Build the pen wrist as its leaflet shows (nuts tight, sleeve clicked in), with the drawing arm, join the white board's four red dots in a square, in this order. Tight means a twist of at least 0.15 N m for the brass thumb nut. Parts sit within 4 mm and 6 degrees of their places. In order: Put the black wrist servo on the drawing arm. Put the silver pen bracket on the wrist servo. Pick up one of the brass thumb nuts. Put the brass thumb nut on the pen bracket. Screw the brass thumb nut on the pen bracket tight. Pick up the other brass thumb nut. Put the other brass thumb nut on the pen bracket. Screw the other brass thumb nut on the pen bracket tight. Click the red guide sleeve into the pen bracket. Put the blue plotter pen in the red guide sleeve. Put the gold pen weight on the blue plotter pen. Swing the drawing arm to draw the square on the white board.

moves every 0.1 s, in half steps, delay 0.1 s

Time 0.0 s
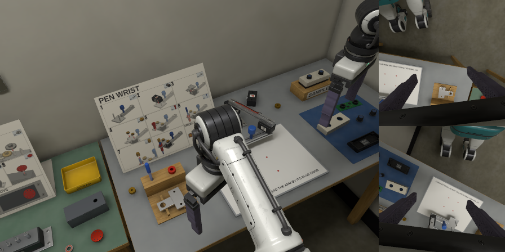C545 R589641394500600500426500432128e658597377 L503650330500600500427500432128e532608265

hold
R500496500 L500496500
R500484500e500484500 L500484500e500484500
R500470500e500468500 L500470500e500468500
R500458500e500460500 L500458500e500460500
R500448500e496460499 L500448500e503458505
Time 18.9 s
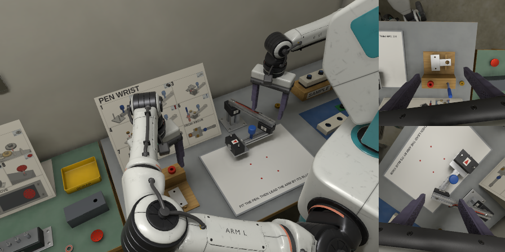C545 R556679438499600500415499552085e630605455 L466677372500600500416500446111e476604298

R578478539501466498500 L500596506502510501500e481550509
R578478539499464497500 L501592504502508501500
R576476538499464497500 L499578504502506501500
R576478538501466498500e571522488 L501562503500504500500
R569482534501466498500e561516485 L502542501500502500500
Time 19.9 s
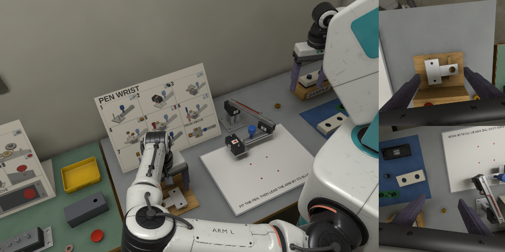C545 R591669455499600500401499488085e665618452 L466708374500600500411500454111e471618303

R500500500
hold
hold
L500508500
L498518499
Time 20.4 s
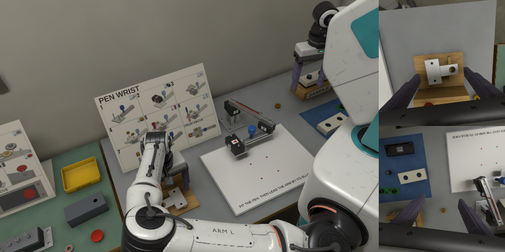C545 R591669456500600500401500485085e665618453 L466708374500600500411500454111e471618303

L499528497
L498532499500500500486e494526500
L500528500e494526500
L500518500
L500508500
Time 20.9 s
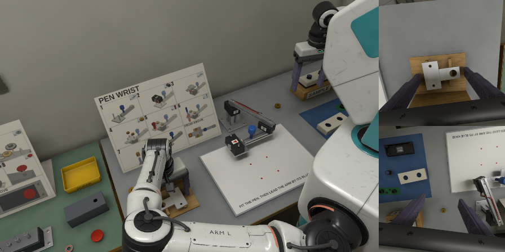C545 R591669455500600500401500485085e665617453 L466716374500600500411500454111e470623303

hold
hold
L500500500500500500460
L500498500500500500460
L500498500500500500490
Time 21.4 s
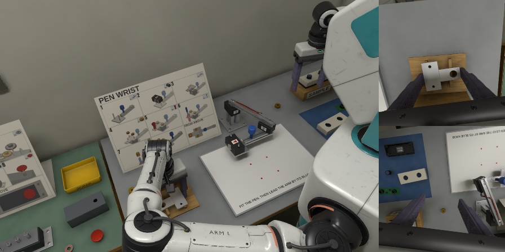C545 R591669455500600500401500485085e665617453 L466716374500600500411500454091e470624303

L500500500500500500490
L500500500500500500490
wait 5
L500486500
L499468502
L505444504
L510424507
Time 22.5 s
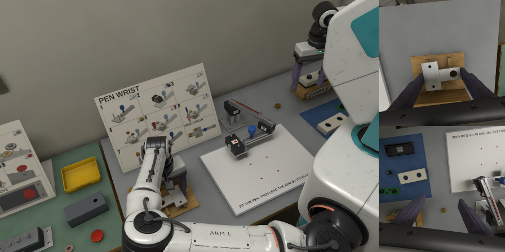C545 R591669455500600500401500485085e665617453 L466711374500600500411500454091e470623303

L523414520500502500500
L540414533e513456525
L555424546498502499500
L565438555498502499500
L571456562
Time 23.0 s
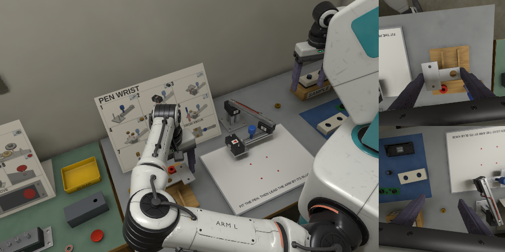C545 R591669455500600500401500485085e665617453 L474691381500600500411500455091e473613307

L576468565500502500500e524474570
L580480567e529476574
L581488569501502498500e531484575
L581498569501504498500e535492578
L579506568e537500576
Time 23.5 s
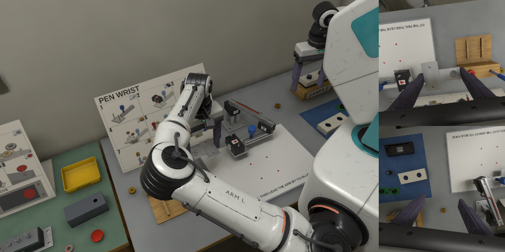C545 R591669455500600500401500485085e665617453 L497683401500600499410500457091e480606327

L579514568502502501500e540506575
L574522565e543510572
L561528552503502499500e537514557
L545532539
L523528520
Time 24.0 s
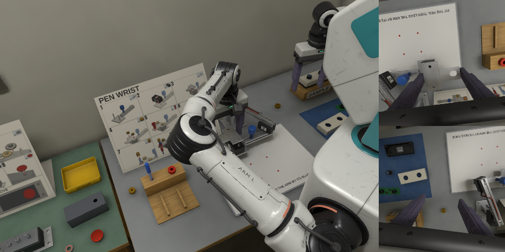C545 R591669456500600500401500485085e665617453 L517688418500600499409500459091e491608347

L508522507
L501512503500500500500
L500504500
hold
hold
hold
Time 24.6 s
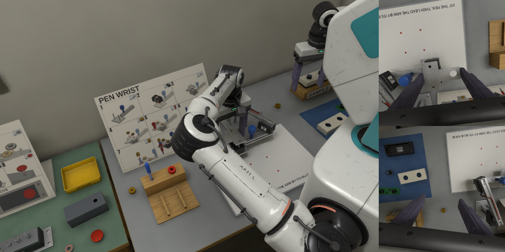C545 R591669456500600500401500485085e665618453 L519693420500600499409500459091e493611351

L500502500
L500504500
L498508499
L498510499
L500510500
L500510500
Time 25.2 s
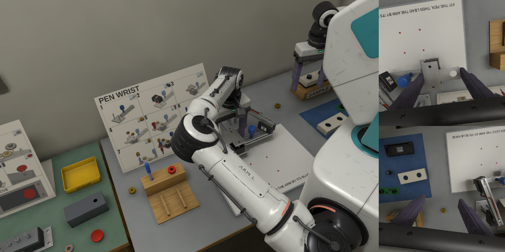C545 R591669455500600500401500485085e665618453 L519694419500600499409500459091e492612351

L500510500
L500508500
L497508501
L496510501
L497510501
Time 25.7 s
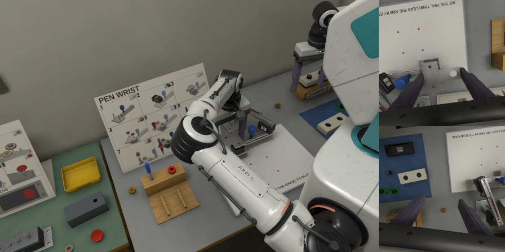C545 R591669455500600500401500485085e665618453 L518697420500600499409500459091e492613352

L498508499
L501506498
L503502497
L505502497
L507504498
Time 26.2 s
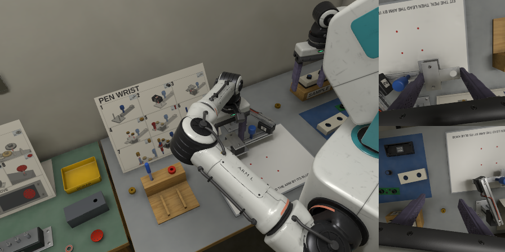C545 R591669455500600500401500485085e665618453 L519698419500600500409500459091e492614352

L504504499
L500506500
L497506501
L495506503
hold
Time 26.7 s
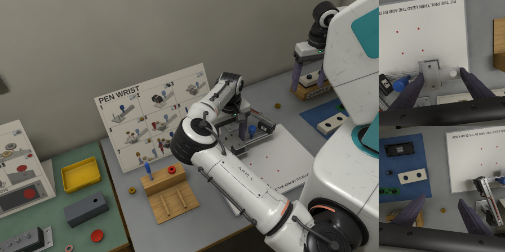C545 R591669455500600500401500485085e665618452 L519698419500600500409500459091e492614351

L500504500
hold
hold
hold
L501502498500500500511
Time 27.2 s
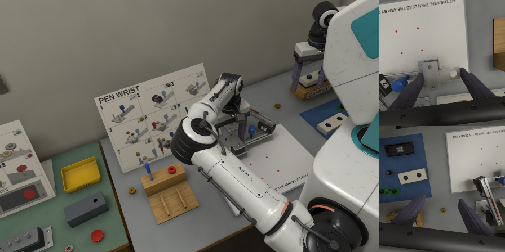C545 R591669455500600500401500485085e665618453 L519699420500600500409500459091e492614352

hold
hold
hold
hold
hold
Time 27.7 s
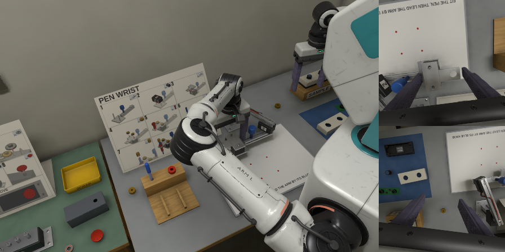C545 R591669455500600500401500485085e665618453 L519700419500600500409500459102e492615352

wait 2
R497508510500498500464 L499486502
R492520520500496500500 L499474497e504480495
R485536535500492500500 L491460482
R480552550500488500500 L480452462
R477562562500484500500 L468452442
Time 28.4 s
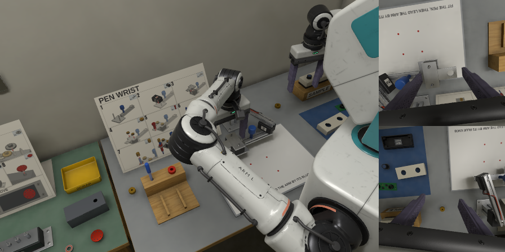C545 R589675461500600499402500480085e663618454 L517693417500600500409500459102e491611350

R473568567502482501500 L458456424
R473572567504482501500 L454462417e463474415
R476574566504482501500 L454466417e468478413
R477576562502484501500 L455470415e469488411
R479576554501486503500 L454472412e472496408
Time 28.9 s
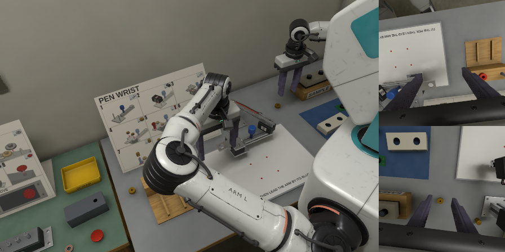C545 R582694479501600499407500464049e655623458 L506682396500600501409500459102e482604328

R484568539501488503500 L452474412e478500407
R490556524502490501500 L452476412e483506405
R494540513 L452476412e487510406
R499526504 L452476412497502501500e493516408
R500512500 L453478414e499520410
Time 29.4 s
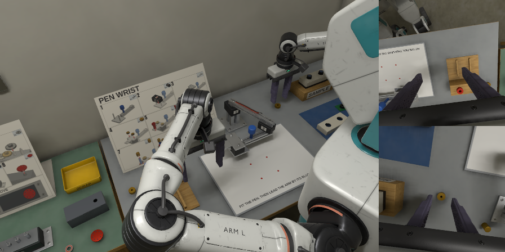C545 R579710487501600499410500456049e648628460 L493674372500600501409501459102e476605301

L456480419e503524417
L462482432e504522432
L470486447
L480492462
L487494475
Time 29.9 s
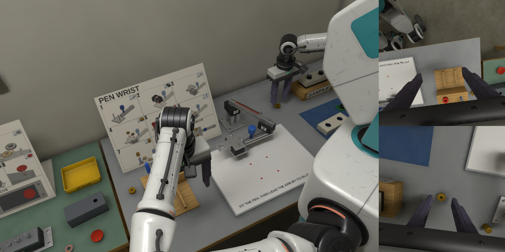C545 R579711487500600500410500457049e648628460 L484670355500600501409500460102e476611280

hold
L497500497
hold
hold
R502510501
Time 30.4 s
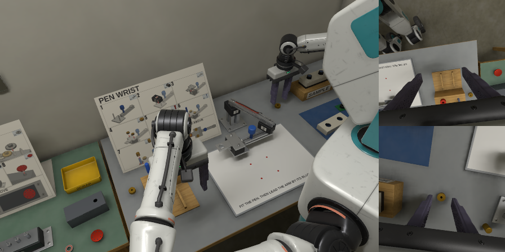C545 R579711487500600500410500457049e648628460 L482669351500600500409500460102e477612277

R502522501
R502534501
R502538501500500500481
R499530502
R500520500e496500501
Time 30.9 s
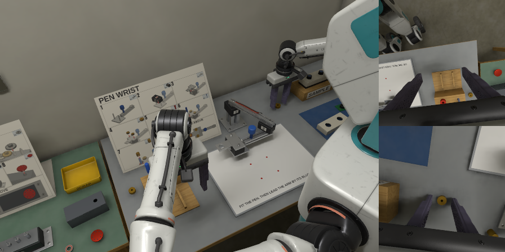C545 R580717487500600500410500457049e647631461 L482669351500600500409500460102e477612277

R500510500
hold
hold
R500500500500500500470
hold
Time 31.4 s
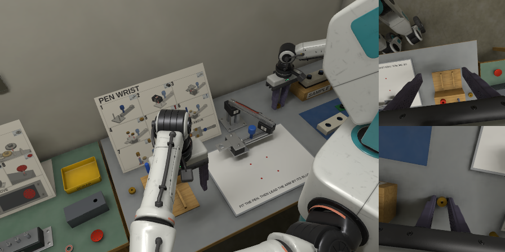C545 R580720487500600500410500457024e646631461 L482669351500600500409500460102e477612278

hold
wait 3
R500486500
R498468499
R497442495500498500500
R494422492
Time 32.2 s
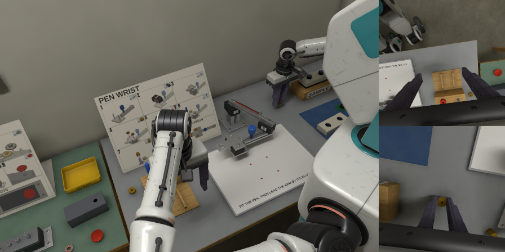C545 R579715487500600500410500456024e647630461 L482669351500600500409500460102e477612278

R485410481500496500500
R477406468500494500500
R466414454500494500500e480460496
R457426443498492499500
R449438434499490497500
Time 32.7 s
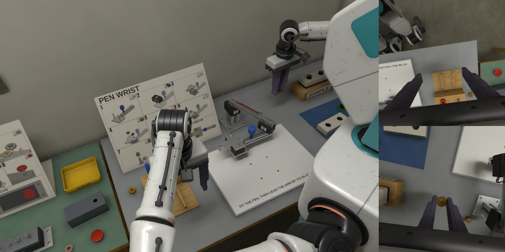C545 R573691478499600501412500452024e647621459 L482669351500600500409500460102e477612278

R445450427500490500500 L500500500
R443464422500490500500
R440474417498490499500e445472494
R436484415498490499500e440474492
R436492415499488502500e436480491
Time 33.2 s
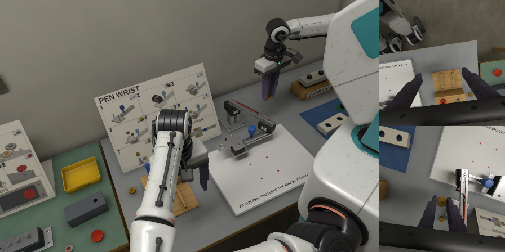C545 R558680457501600500417501444024e634613458 L482669351500600500409500460102e477612278

R436500415499488502500e433482488
R438506416497490501500
R436510415497490501500
R437516418500490500500
R439524420500492500500
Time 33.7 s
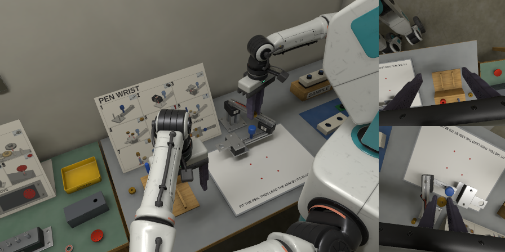C545 R542681436500600500423500436024e614609454 L482669351500600500409500460102e477612278

R444530424499494502500e429504472
R454532438499496502500e443506476
R466534454499496502500e455512482
R479528475e476510490
R492520491
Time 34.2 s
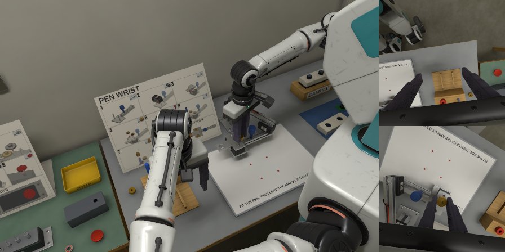C545 R528690417500600500427500432024e596611447 L482669351500600500409500460102e477612278

R499510497
hold
R500502500
hold
hold
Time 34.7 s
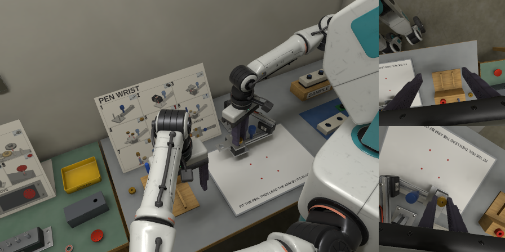C545 R527692416500600500427500432024e595612447 L482669351500600500409500460102e477612278

hold
R502500501
R502504501
R502506501
R502508501
R500510500
R500512500
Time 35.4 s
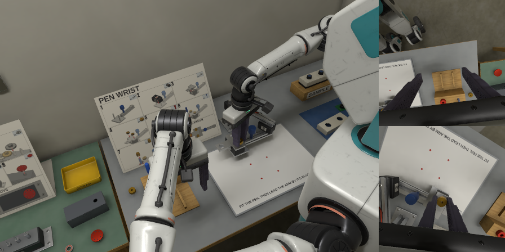C545 R528694416500600500427500432024e595612447 L482669351500600500409500460102e477612277

R500510500
R500510500
R500508500
hold
R500502500
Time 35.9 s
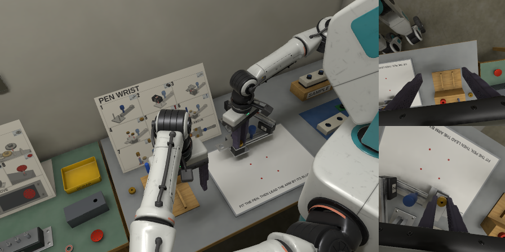C545 R528696416500600500427500432024e594614448 L482669351500600500409500460102e477612277

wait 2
R500500500500544500500
R500500500500588500500
R500500500500604500500e499478489
R500500500500606500500
R500500500500606500500
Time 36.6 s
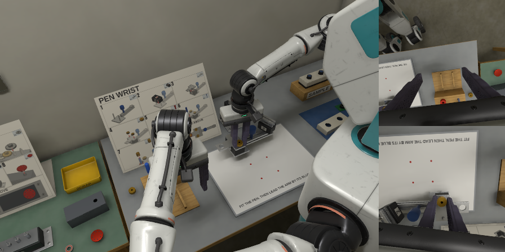C545 R527696416500600500401500488024e594611446 L482669351500600500409500460102e477612277

R500500500500604500500
R500500500500604500500e498474487
R502500501500606500500
R502500501500606500500
R502500501500604500500
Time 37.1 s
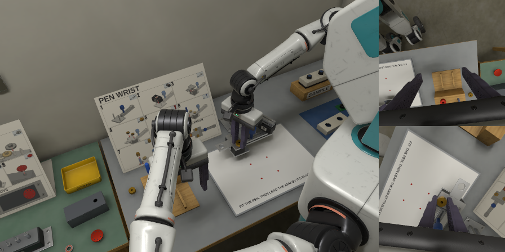C545 R527696416500600500436500577024e594605443 L482669351500600500409500460102e477612278

R502500501500604500500e496472478
R503500499500606500500
R501500498500606500500
R501500498500606500500
R500500500500604500500e492472472
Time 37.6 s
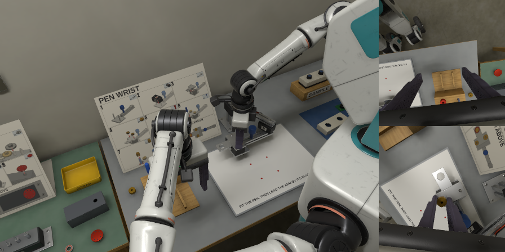C545 R528696416500600500531500595024e593598438 L482669351500600500409500460102e477612278

R500500500500604500500
R500500500500606500500
R500500500500606500500e495488484
R501500498500604500500e498500499
R501500498500604500500e501504504
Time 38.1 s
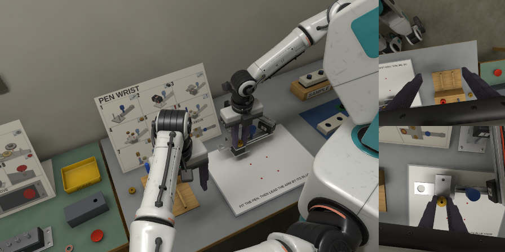C545 R528696416500600500597500525024e591592431 L482669351500600500409500460102e477612278

R499500497500606500500e499498497
R498500499500602500512e499500497
R498500499500584500500
R498500499500556500500
R500500500500510500500
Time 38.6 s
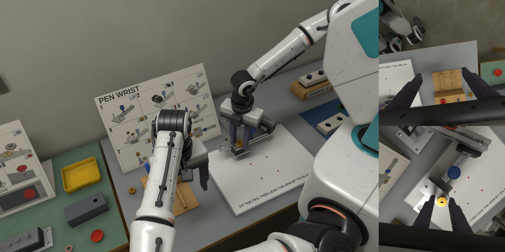C545 R528696416500600500584500446036e591592431 L482669351500600500409500460102e477612277

R502500501500464500500
R502502501500426500500
R500502500500402500500
R499500502500392500500
R499500502500390500500
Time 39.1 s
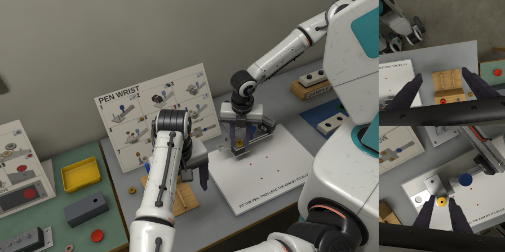C545 R528696416500600500600500493036e592595434 L482669351500600500409500460102e477612277

R500500500500390500500
R500500500500390500500
R500500500500390500500
R500500500500392500500
R500500500500392500500
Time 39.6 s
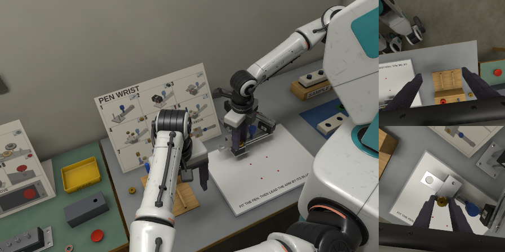C545 R528696416500600500564500577036e593603442 L482669351500600500409500460102e477612277

R500500500500390500500e502520513
R500502500500390500500
R500500500500392500500
R500500500500392500500
R500500500500390500500e500518508
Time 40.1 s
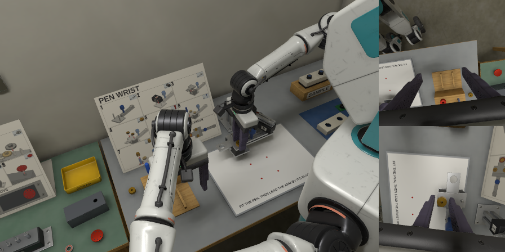C545 R528696416500600500457500590036e594610446 L482669351500600500409500460102e477612277

R500500500500390500500
R500500500500390500500
R500502500500390500500
R500502500501392498500
R500500500501392498500e497510501
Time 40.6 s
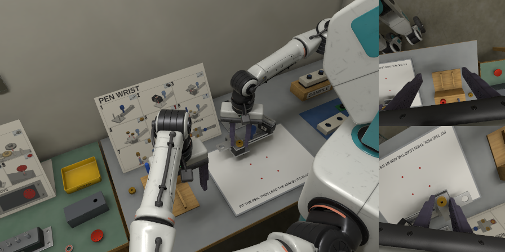C545 R528696416499600500400499508036e595616448 L482669351500600500409500460102e477612277

R500500500500390500500
R498498499500390500500
R500500500500390500500
R501500498500390500500
R500500500500392500500e499510502
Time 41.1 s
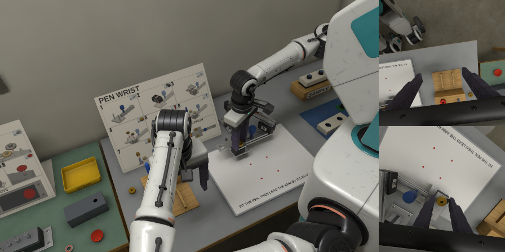C545 R528696416500600500443500418036e594620450 L482669351500600500409500460102e477612277

R500500500500392500500
R500500500500398500500
R500502500500436500500
hold
hold
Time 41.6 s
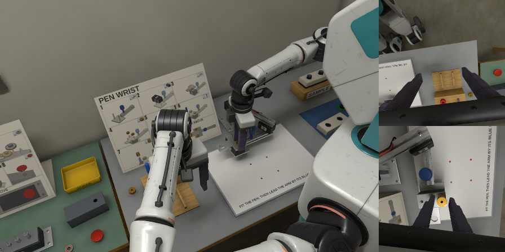C545 R528696416500600499518499402036e594623450 L482669351500600500409500460102e477612278

R500498500502500501464
hold
R500500500500500500500
hold
hold
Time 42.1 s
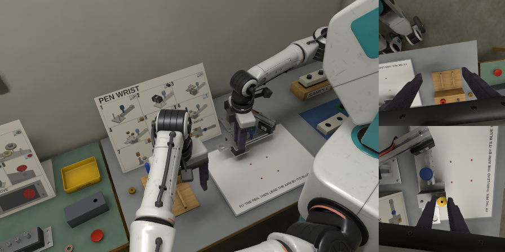C545 R527696416500600500519500402024e594623450 L482669351500600500409500460102e477612278

hold
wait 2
R500500500500546500500
R500500500500592500500e501488498
R500502500500608500500
R500502500500610500500e499484496
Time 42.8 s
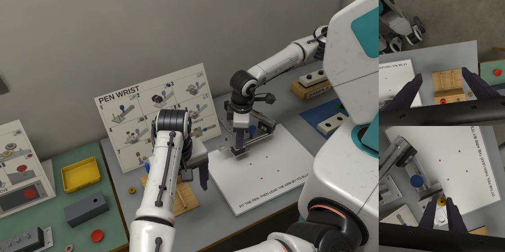C545 R527696416500600500475500403024e594622450 L482669351500600500409500460102e477612278

R500502500500610500500
R501502498500610500500
R501502498500610500500e501486496
R501502498500608500500
R501502498500608500500e500482494
